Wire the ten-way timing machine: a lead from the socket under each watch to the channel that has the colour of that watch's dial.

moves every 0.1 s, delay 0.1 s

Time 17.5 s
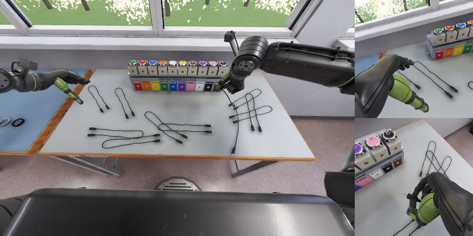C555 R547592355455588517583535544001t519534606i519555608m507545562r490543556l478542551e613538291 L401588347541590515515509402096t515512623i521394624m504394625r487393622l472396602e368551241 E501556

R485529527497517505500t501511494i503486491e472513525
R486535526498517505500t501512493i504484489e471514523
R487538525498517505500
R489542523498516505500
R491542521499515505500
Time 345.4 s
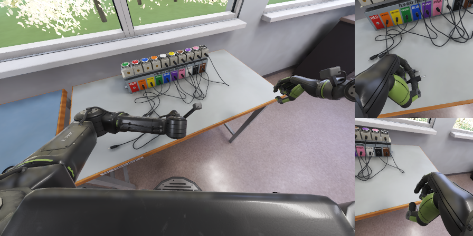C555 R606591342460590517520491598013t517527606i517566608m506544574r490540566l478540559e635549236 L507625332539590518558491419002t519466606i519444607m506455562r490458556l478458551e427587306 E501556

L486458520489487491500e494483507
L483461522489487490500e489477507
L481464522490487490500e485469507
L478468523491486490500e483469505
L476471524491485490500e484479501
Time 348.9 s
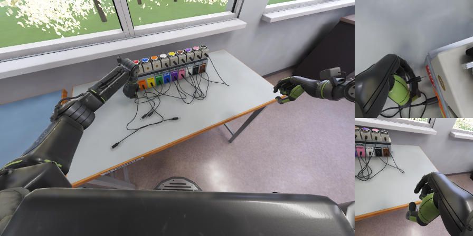C555 R606591342460590517520491598013t517527606i517566608m506544574r490540566l478540559e635549235 L438631390525582551575451543002t518466607i519445608m506455562r490457556l478458551e417580306 E501556

L496498505
L497499504
L498499502
L498499501
Lt500493496i502511494
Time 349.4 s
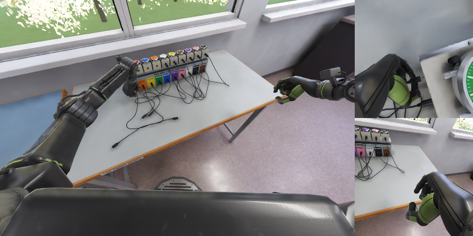C555 R606591342460590517520491598013t517527606i517566608m506544574r490540566l478540559e635549235 L437631393525583551575450544002t518466607i519445608m506455562r490457556l478458551e419578308 E501556

Lt501491495i503513493
Lt501489494i503514491
Lt501487493i502516490
Lt502486492i504516489
Lt502482489i504520486
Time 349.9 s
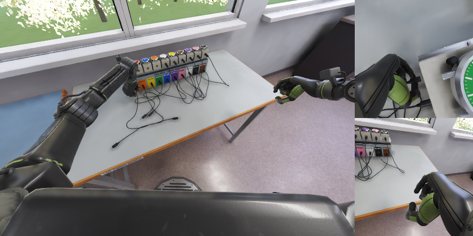C555 R606591342460590517520491598013t517527606i517566608m506544574r490540566l478540559e635549235 L437631393525582551575450544002t517466607i519445608m506455562r490457556l478458551e419578308 E501556

L498499503500499500500t503476484i506524481
L497499506499498500500t503476483i506524480
L497499506499498499500t503474482i506525479
L497499506499497499500
L496499506t504475483
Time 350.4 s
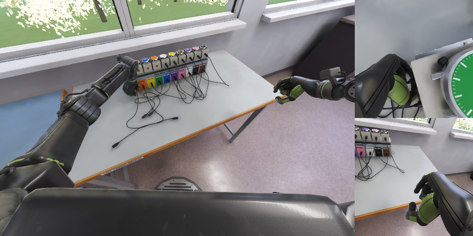C555 R606591342460590517520491598013t517527606i517566608m506544574r490540566l478540559e635549236 L436631394524583550574451546001t517466606i519445608m506455562r490457556l478458551e422577309 E501556

L497499506499498500500i507526478
hold
L497499505
L497499506
hold
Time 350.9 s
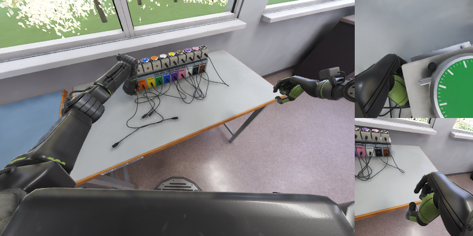C555 R606591343460590517520491598013t517527606i517566608m506544574r490540566l478540559e635549236 L436631396523584549572451549000t515465606i519445608m506455562r490457556l478458551e425576312 E501556

Lt506476482i507526479
hold
L497499506
hold
hold
L499500499t505481489i505522486
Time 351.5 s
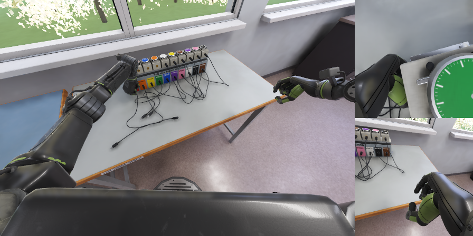C555 R606591343460590517520491598013t517527606i517566608m506544574r490540566l478540559e635550237 L436631397523584549572451549000t515464606i519444608m506455562r490457556l478458551e426575312 E501556

L499499497t502493496i502509496
L499499497t499501499i500499500
L500498498500500499500t499503500i499497500
L500495495t499505500i499495500
L500490489501502500500t501510501i499490499m500501505r500502503l500502504
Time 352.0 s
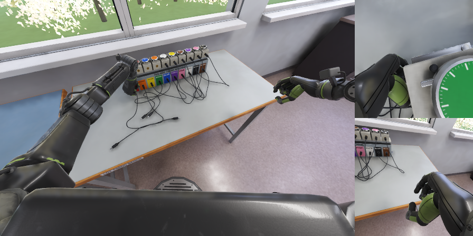C555 R606591342460590517520491598013t517527606i517566608m506544574r490540566l478540559e635549235 L436631395523583550572451549004t515467606i518441609m506455562r490457556l478458551e424576310 E501556

L500482482502505501500t502506500i499490498m500501506r500501503l500501503
L501474477502507501500t502502500i499495499m500500506r500502507l501502506
L503466473501508500500m500500506r500501503
L505463470500510500500t501498500m500500505r500500502l500500503
L506469468500513500500t501499500i500501500m500501505r500501503l500500502e474494487
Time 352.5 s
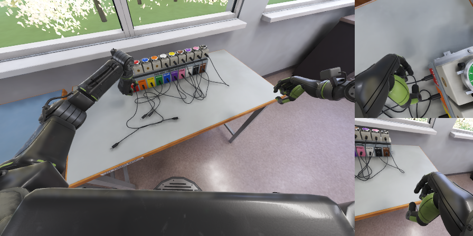C555 R606591342460590517520491598013t517527606i517566608m506544574r490540566l478540559e635549235 L437618384528582550577450540014t516473607i517433608m506456570r490459562l479461557e411578304 E501556

L507478467500515501500e476496486
L505491471499515501500r500501503l501501502e481499487
L503501479499513500500r500500502l501500501e485501488
L500508489499510500500l501500501
L499508496500507500500
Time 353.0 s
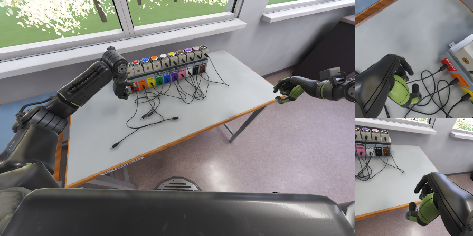C555 R606591342460590517520491598013t517527606i517566608m506544574r490540566l478540559e635549235 L441612370538583542585451520012t517472607i517433608m506456574r490460565l479461559e399576297 E501556

L498504499
hold
hold
B500500501
B502501508
B506502522
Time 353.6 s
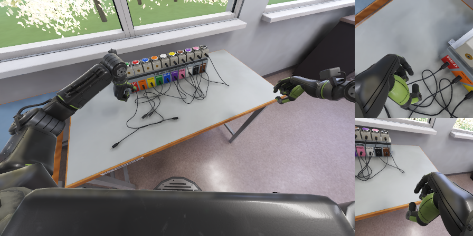C555 R606591342460590517520491598013t517527606i517566608m506544574r490540566l478540559e635549235 L440614370539583540586452516012t517472607i517433608m506456574r490460566l479461559e398577296 E501556

B511503539
B514504553
B517505563
B519505568
B519506571
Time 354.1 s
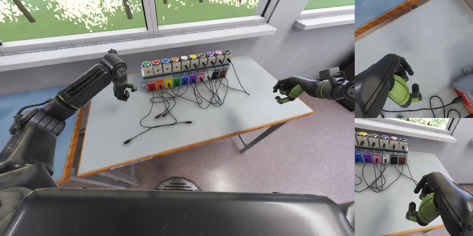C555 R606591342460590517520491598013t517527606i517566608m506544574r490540566l478540559e635549231 L440614370539583540586452516012t517472607i517433608m506456574r490460566l479461559e400577297 E501556

B518506569
B517505563
B514504553
B510503540
B506502524
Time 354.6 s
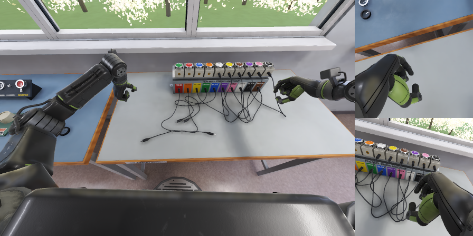C555 R606591342460590516520491598013t517527606i517566608m506544574r490540566l478540559e636549232 L440614369539583540586452516012t517472607i517433608m506456574r490460566l479461559e399577296 E501556

hold
hold
hold
hold
hold
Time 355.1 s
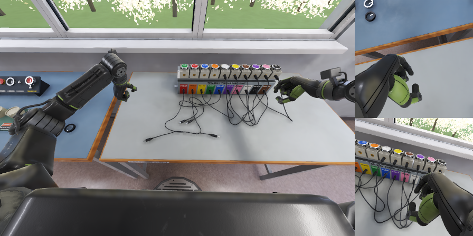C555 R606591342460590517520491598013t517527606i517566608m506544574r490540566l478540559e635549235 L440613370539583540586452516012t517472607i517433608m506456574r490460566l479461559e398577296 E501556

hold
hold
hold
hold
hold
